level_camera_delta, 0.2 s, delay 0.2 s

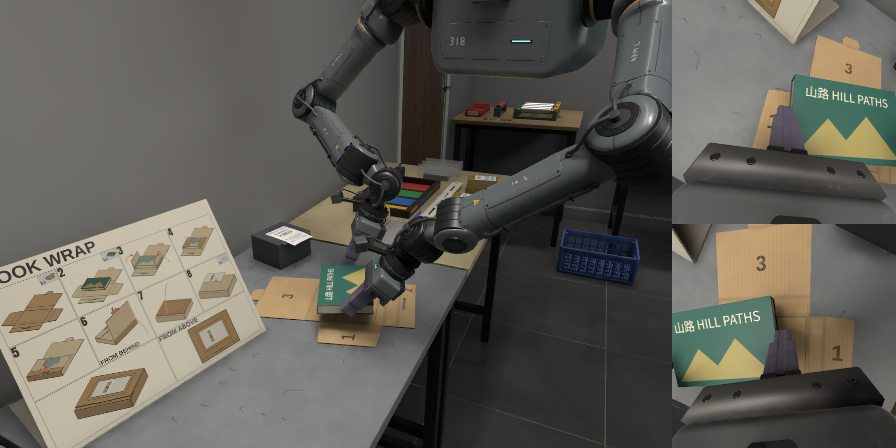R 16 519 1007, -42 90 -7, -1 7 100, 0. L 14 523 817, -66 75 10, 8 -6 99, 0. Base. Camera 1392, -1 38 92, 100 2 0

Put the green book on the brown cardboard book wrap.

R526520533499513500500 L505522542502515500501 B500500500
